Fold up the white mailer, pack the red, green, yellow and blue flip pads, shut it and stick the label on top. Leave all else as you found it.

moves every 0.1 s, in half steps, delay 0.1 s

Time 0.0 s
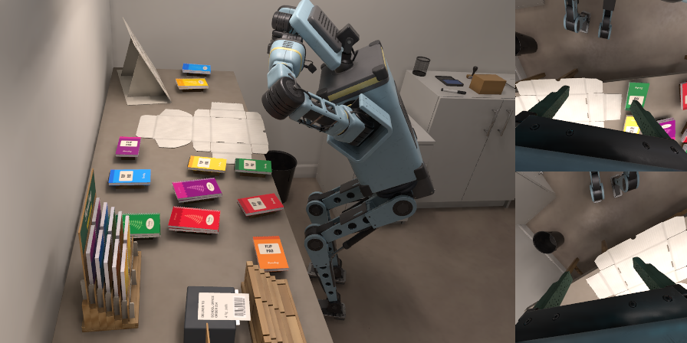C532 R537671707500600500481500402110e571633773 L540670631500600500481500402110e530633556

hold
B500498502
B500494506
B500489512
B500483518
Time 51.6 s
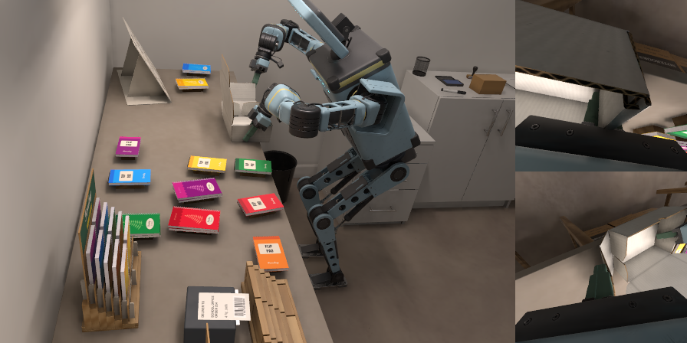C532 R515697726476586455520459411000e555657825 L509718650450586489521500402009e553661581

R485484435527506509532e417442410
R485490439529506513500e426438399
R482492445529506513526
R477502453528508516500
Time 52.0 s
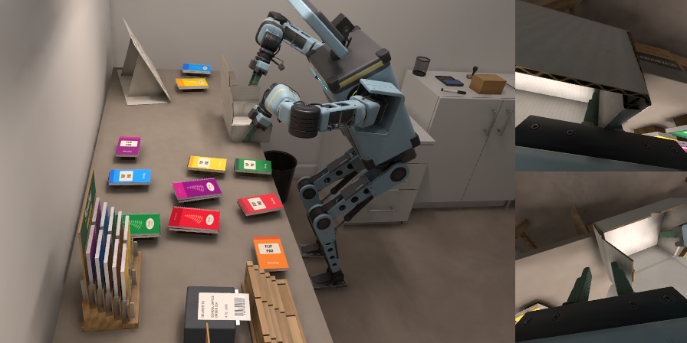C532 R512694712468591474519479404043e537646806 L509718651450586490520500402009e553661581

R471514461525508522522
R469522471518506523500
R469526480511504520500
R470532485504502515500
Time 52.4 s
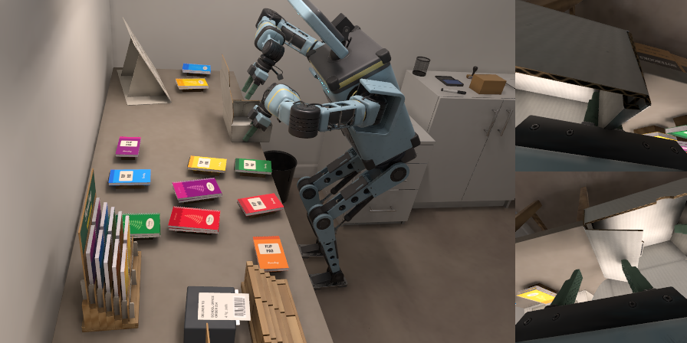C532 R506696705454588490516498401071e528639787 L509718651450586490520500402009e552661581

R470536485502502512496
R475540487 L497510503
R481540489
R487528494
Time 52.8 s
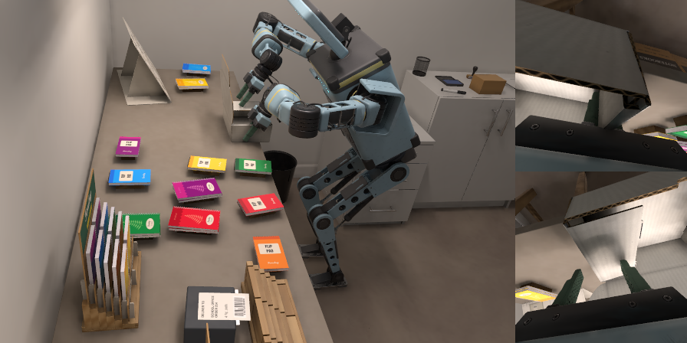C532 R500705701448585492515500401068e524643781 L509718651450586490520500402009e553661581

hold
hold
hold
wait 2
R499520502500500500482e498504499
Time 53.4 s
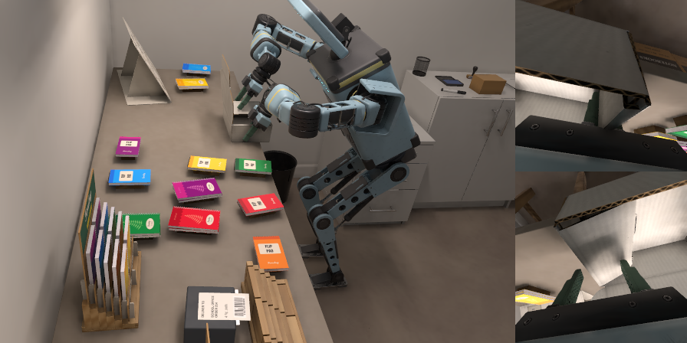C532 R500706701448585492515500401068e523644781 L509718651450586490520500402009e553661581

R498538504500500500470e496512500
R496546509
R496542515500500500460
R496528520500500500462
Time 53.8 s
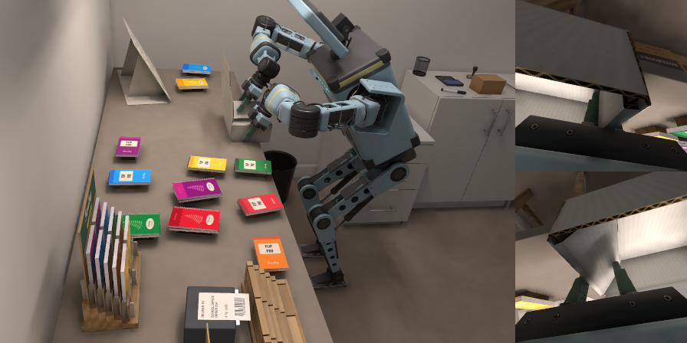C532 R499713702448585492515500401032e523648781 L509718651450586490519500402009e552661581

R497514516
R497512516
R496508514
R496506514507502499500
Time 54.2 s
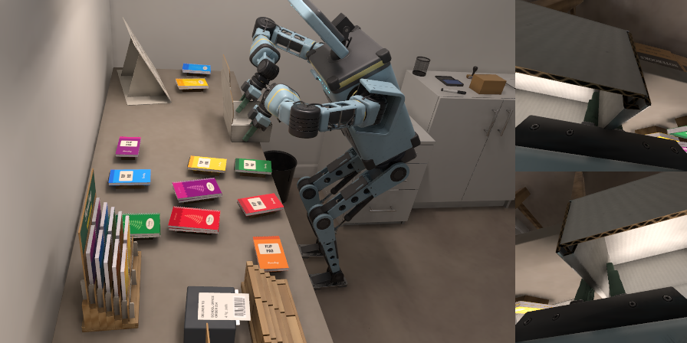C532 R499713704447584489516497401021e523648784 L509718651450586491519500402009e553661581

R497504512
R495502511
hold
hold
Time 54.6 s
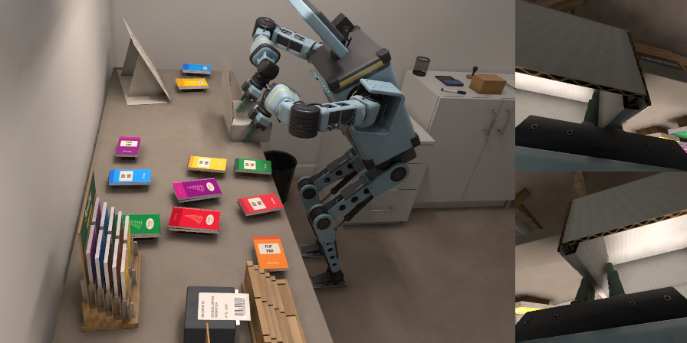C532 R499713704448584489516497401019e524648785 L509718651450586491519501402009e552661581

hold
hold
hold
hold
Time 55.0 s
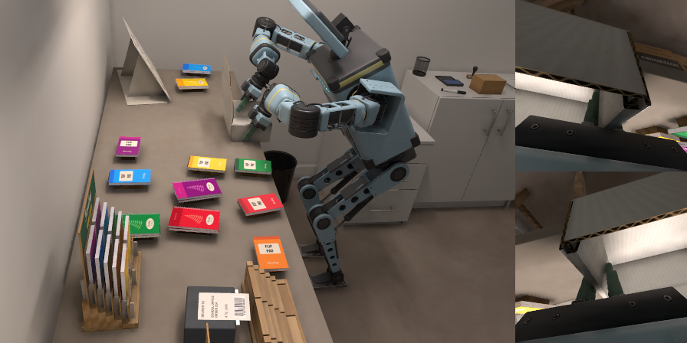C532 R499713704448584489516497401017e524648785 L509718651450586491519501402009e552661581

hold
hold
hold
hold
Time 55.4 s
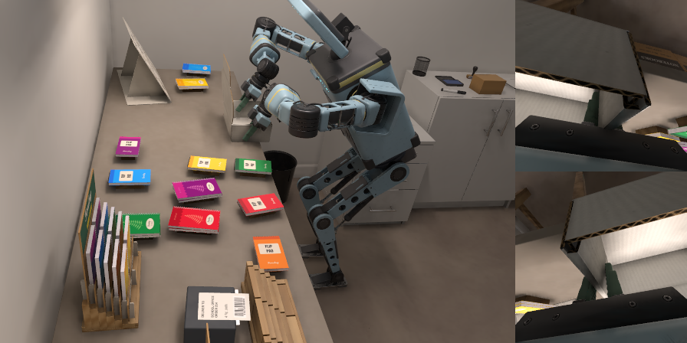C532 R499713705448584489516497401016e524648785 L509718651450586491519501402009e552661581

hold
hold
hold
hold
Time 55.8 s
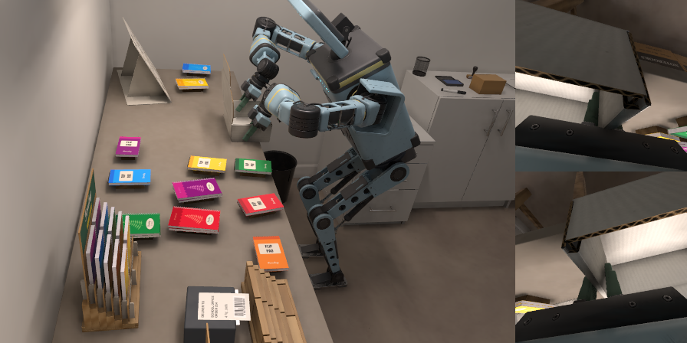C532 R499713705448584489516497401015e524648785 L509718651450586491519501402009e552661581

R496508505506502501510
R496512505506502501506
hold
hold
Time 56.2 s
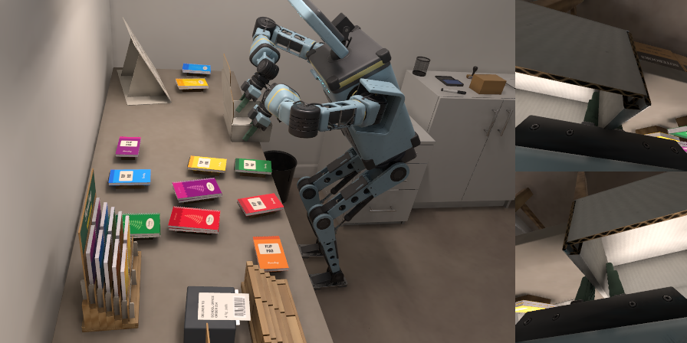C532 R499714705448585490516499401021e524648784 L509718651450586491519500402009e552661581

hold
R499502502
hold
R499502502501500498479
hold
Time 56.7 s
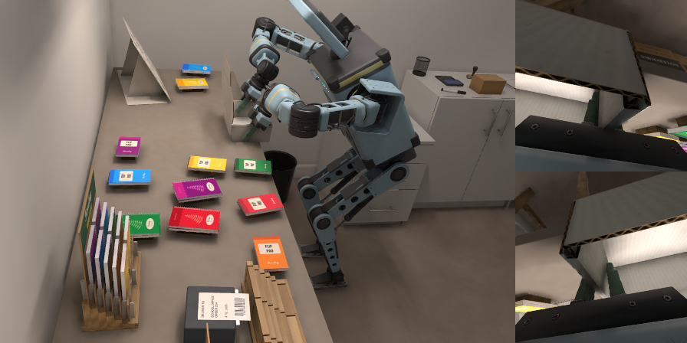C532 R499714705447585492515500401021e523648784 L509718651450586491519500402009e552661581

hold
hold
R498502499502502501500
R498500499
